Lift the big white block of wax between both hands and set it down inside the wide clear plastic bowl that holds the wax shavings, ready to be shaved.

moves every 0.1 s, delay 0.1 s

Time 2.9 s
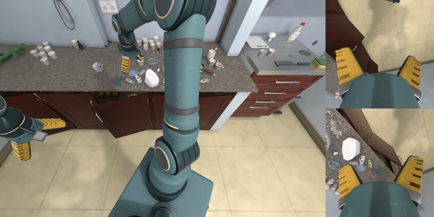C556 R463599389500600500453500412087e512518328 L403600289500600500453500412087e432515219

hold
R500503500 L500503500
R500509500e500509500 L500509500e500509500
R500518500e500518500 L500518500e500518500
R500524500e500523500 L500525500e500523500
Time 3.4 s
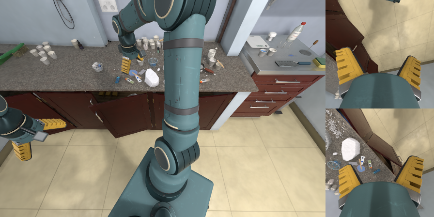C556 R463600389500600500453500412087e512518328 L403600289500600500453500412087e432515219

R500526500e499523501 L500526500e499523501
R500525500e499522501 L500525500e499522501
R500523500e500522501 L500522500e500522500
R500520500e500522500 L500520500e501521499
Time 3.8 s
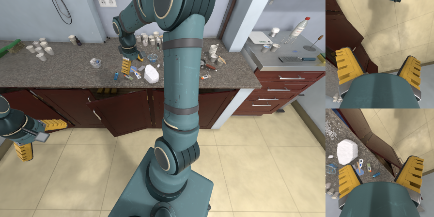C556 R463601389500600500453500412087e512517329 L403602289500600500453500412087e432514219

R500515500e501520498 L500515500e502520498
R500508500e501513498 L500508500e501514498
R500502500
hold
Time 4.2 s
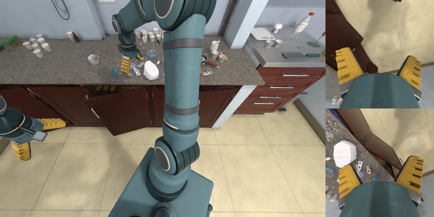C556 R463599389500600500453500412087e513518328 L403599289500600500453500412087e432515218

hold
hold
R504502503500502500500 L504503507501497497500
R510502505500505500500 L510505516502493493500
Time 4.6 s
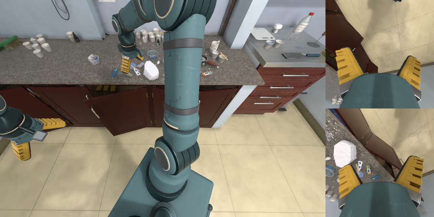C556 R463599389500600500453500412087e512518328 L403600290500600500453500412087e432515219

R516503510500508500500 L517508528504489488500
R521504513500510500500 L522511538505485483500
R526506517500512500500 L527513547506481479500
R529506518500514500500 L531515552507479477500
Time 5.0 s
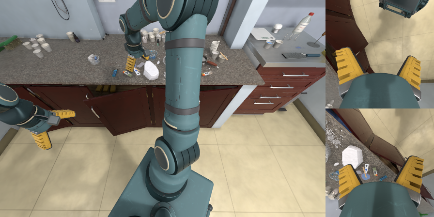C556 R471600394500600500442500418087e513518329 L411603302519598507471513405087e429518226

R531506519500515500500 L532515554508478476500
R531506519500515500500 L532515555508477475500
R530506519500515500500 L532514555508477475500
R531507519500515500500 L532514555508477475500
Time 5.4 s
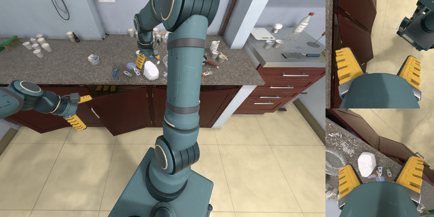C556 R483603402499600500426500432087e515520331 L424609325545585527508526404087e422528238

R532506519500515500500 L532514556509477475500
R532506519500515499500 L531515557509476475500
R530506519500515499500 L531514556508477476500
R530507518500515500500 L530514556508477476500
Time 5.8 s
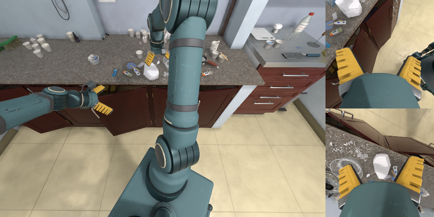C556 R496605409500600500413500450087e516522334 L437616348558562553548526416087e415541248

R532506519501515500500 L531514557508477475500
R530506518500515500500 L529513555508477476500
R527505517500514500500 L526512550508479478500
R523505514500511500500 L521510542506482482500
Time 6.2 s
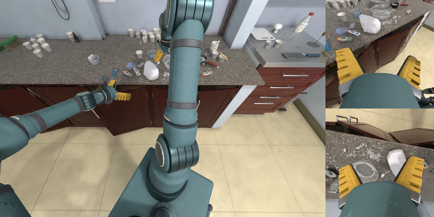C556 R509608417500600500405500470087e517526339 L449621371555536576578512438087e408563258

R517503510501508500500 L514506531505486486500
R511502507500506500500 L509503522504490490500
R506501504 L503502512
R503501502500501499500 L502501506501498498500
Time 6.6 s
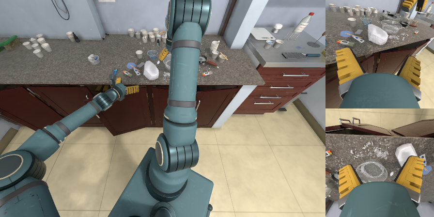C556 R515609421500600500402500481087e518529343 L455624383546522586588500453087e404592263

R502500500
hold
hold
hold
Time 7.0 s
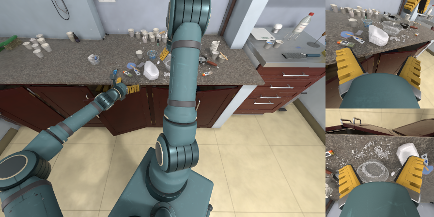C556 R516609422500600500402500481087e518529343 L455624384545521587589500454087e404595264

R492503503501497500500 L507504503501497500460
R484506505503494500500 L514509508501494500460
R474511509504491501500 L522514513501490499460e519568507
R468513511505489501500 L526516517502487499460e532567512
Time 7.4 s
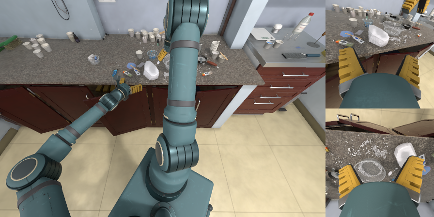C556 R512611423500600502403501476087e517530343 L459626386540520589591500459073e405605264

R463516514506487500500 L530519520503484499460e542560515
R461518515507486500500 L531520522503483500460e545538520
R460522515508485501500 L533522524503483500460e544512526
R460524515508484501500 L534522526503482499460e546494530
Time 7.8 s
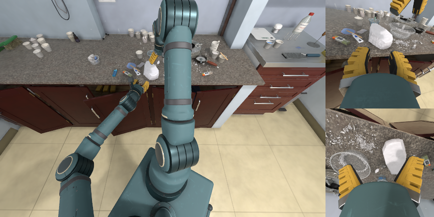C556 R496618428498599511409503458087e512533347 L471634394520517596598500480033e420627271

R465525514507485500500 L531520526503483499480e548487530
R473524513506488500500 L524518524503486500500e547486526
R483520509505491500500 L516513519502490500500e540488520
R491515506503494500500 L509507515502493500500e531490513
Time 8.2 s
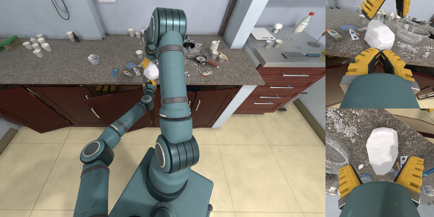C556 R483628434495598519419507442087e506540352 L482642405499513599600500501000e439623283

R495510502502496501500 L504503509501496500500e519492508
R499505501 L501502505500498500500e510494505
L500500502500499500500e504496502
R500500500
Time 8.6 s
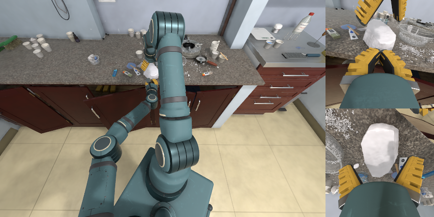C556 R481632435493597522422508438087e505543354 L483644408494512599600500507000e448620286

L500500500
hold
R500500500
R500506502 L499501504
R499514503 L499502509e511495503
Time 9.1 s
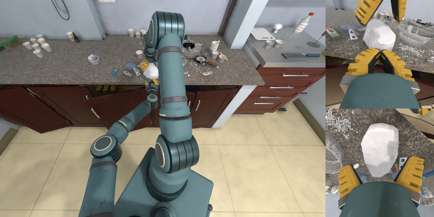C556 R481632435493597522422508438087e505543354 L483644409493512599600500507000e449620287

R499520505499500500500 L499503512e516493505
R498521505 L498502513e519493506
R499518504500500501500 L497502513e522495505
R499514503500500501460 L498502512e523497504
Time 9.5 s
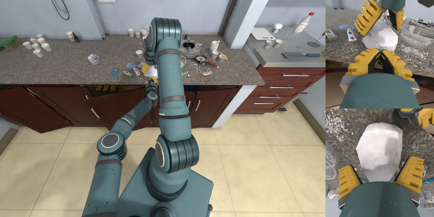C556 R480640437493598521422508438087e504547357 L482645414493512599600500507000e455618289

R500508502500500501460 L499502509e520498503
R499503501500500500460 L499501507e518499502
L499500505e514499501
R499501499499500500460 L499501504e512499500
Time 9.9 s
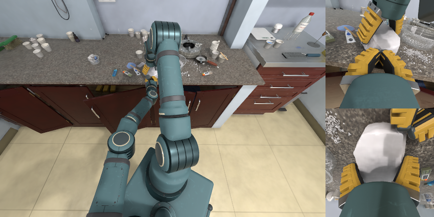C556 R480642438492598521422507438077e504550359 L482645417493512599600500507000e463617290

R500504500500500500490 Le508499500
R500505500500500500490
R500505500500500499490
hold
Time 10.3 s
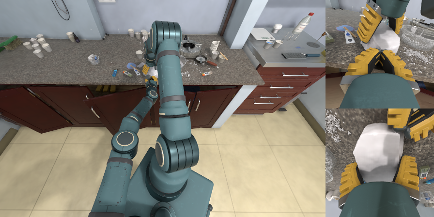C556 R480642438491597521422506438074e504550359 L482646418494512599600500506000e466617291

hold
hold
hold
hold
R501503498 L499500502
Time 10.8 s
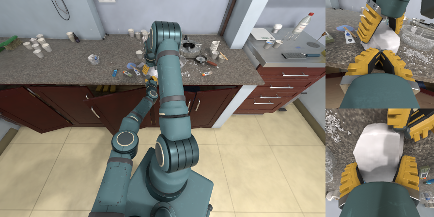C556 R480642438492597521422506438074e504550359 L482646418494512599600500506000e466617291

R501502497 L499499503
R501499496 L498497503
R501497496 L498495503
R500493497 L498490502
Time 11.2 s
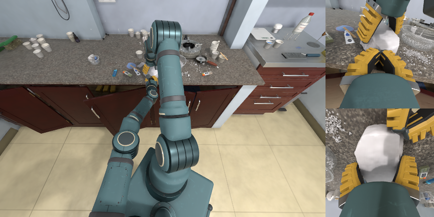C556 R480641438492598521422506438073e504549359 L482645418494512599600500506000e467617290

R499489498500500499490 L499486502
R499485498500500500490 L499482501500500500500
R499483499500500500490 L500483500
R500487500500500500460 L500487500
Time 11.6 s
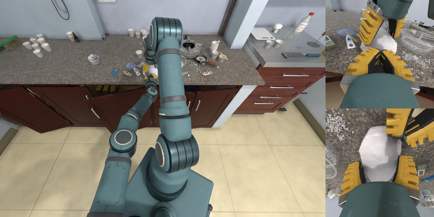C556 R480637437492598520422507438068e505546357 L481640419493512599600500507000e465613291

R500493500500500500460 L500494500
R501498500500500500460
R500499500500500500476
hold
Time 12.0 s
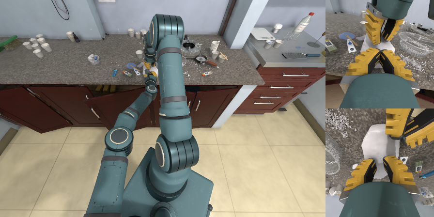C556 R480633437492598520422507438008e505545356 L481636419493512599600500507000e462611291

R500500500500500500540 L500499499
R500500500500500500540 L499498494499502500500
R500499500500500500540 L497497488497503500500e469487498
R500499500500500500540 L494498483496504499500e462482496
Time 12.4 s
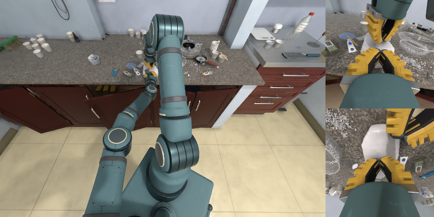C556 R480633437492598520422507437010e505545356 L481636418494513599600500506000e459610291

R500498500500500500540 L493497479495506499500e458480493
R500499500500500500536 L490497475494507499500
L486496474493507499500
L482496476493508500500
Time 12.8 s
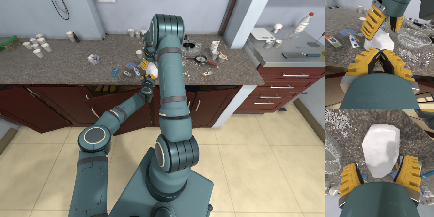C556 R480632437492598520422507437087e505544356 L478635408503520598600499497000e438600286

L480495480493508500500
R500502500 L476495484493508499500
R500505500 L475496488494507499500
R499511502 L476497493495506499500
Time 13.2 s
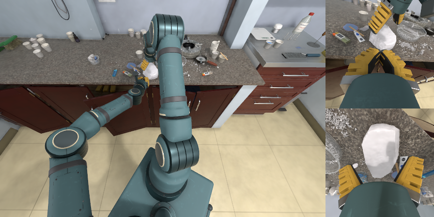C556 R480632437492598520422507437087e505545356 L470633400513529595599498488000e427594282

R498516504500499500500 L480498497495506500500
R496519506500498500500 L486498500497504500500
R496518506 L491498500498502500500
R497514503500499500500 L495500500
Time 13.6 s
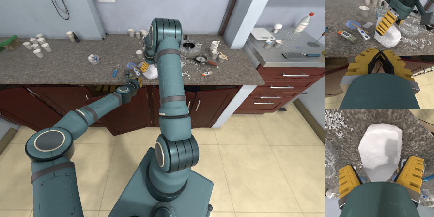C556 R479639439492598520423507436087e504550359 L461632398520535592598496480000e423587279

R499507502 L497499501499501500500
L499500500
hold
R500500500500500500489
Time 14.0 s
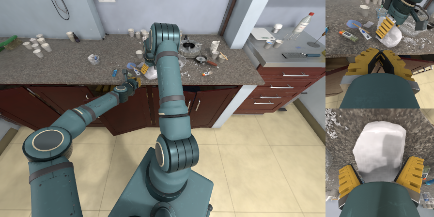C556 R479642439492598520424507436087e503552360 L460632398521536591598496479000e423586279

hold
hold
hold
hold
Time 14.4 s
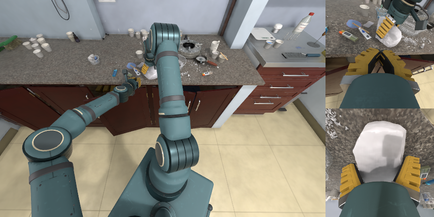C556 R479642439492598520424507436078e503552360 L460632398521536591598496479000e423586279

R499501498500497500500
R499501495500494500496
R498501492500491500500
R498501489500487500500
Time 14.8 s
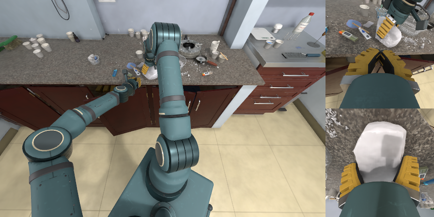C556 R478642439491598520426507433077e504551359 L460632398521536591598496479000e423586279

R496502486500484500500
R495502484500483500500
R493502484500482500508
R492503485499481500500
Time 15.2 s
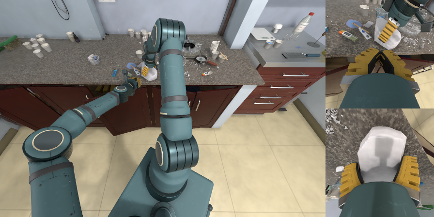C556 R477642434487597518441507419076e507548358 L460632398521536591598496479000e423586279

R491502487499483500506
R494502492499490500500
R497502497500496500507
hold
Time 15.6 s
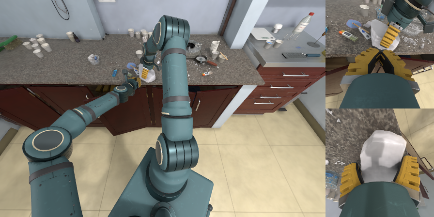C556 R475642429483598514460507409077e510547357 L460632398521536591598496479000e423586279

R500502500500500500506
R500500500
hold
hold
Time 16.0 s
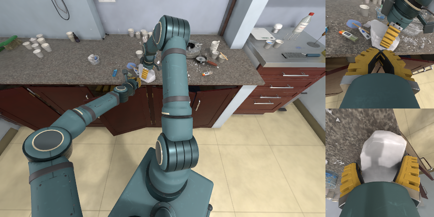C556 R475642429483597514460507409077e510547357 L460632398521536591598496479000e423586279

hold
R500501500500500500508
R500501500500500500490
hold
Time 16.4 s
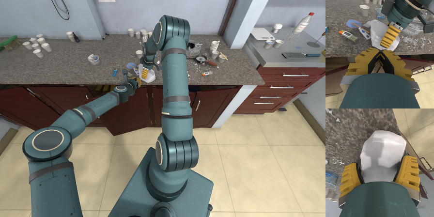C556 R475642429483598514460506409077e510547357 L460632398521536591598496479000e423586279

hold
hold
hold
hold
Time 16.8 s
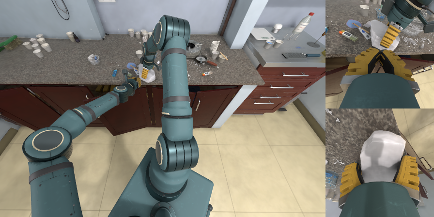C556 R475641429483598514460506409075e510547357 L460632398521536591598496479000e423586279

hold
R499503499501497499500
R498505498501494499500
R497505495501490500500
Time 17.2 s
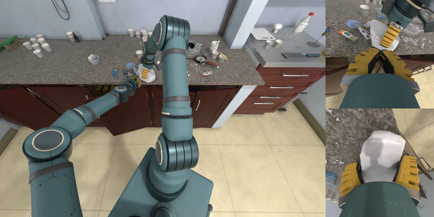C556 R474641429483598513463506407074e510547358 L460632398521536591598496479000e423586279

R497505493501487500500
R495505491501485500500
R493505492501483499500
R491505493500483499500
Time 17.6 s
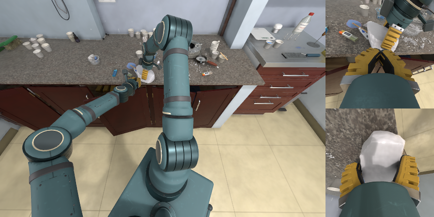C556 R472641426480597510483506402074e512547358 L460632398521536591598496479000e423586279

R490505494500482500500
R488505495501482500500
R487505497501482500500
R487504499501484500500
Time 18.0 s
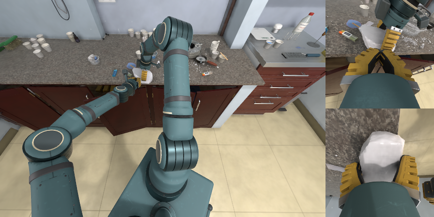C556 R468641424479598505504506400074e512548359 L460632398521536591598496479000e423586279

R489504501501486500500
R491504501501490500460
R494504500501493501500
R495504500501495501500
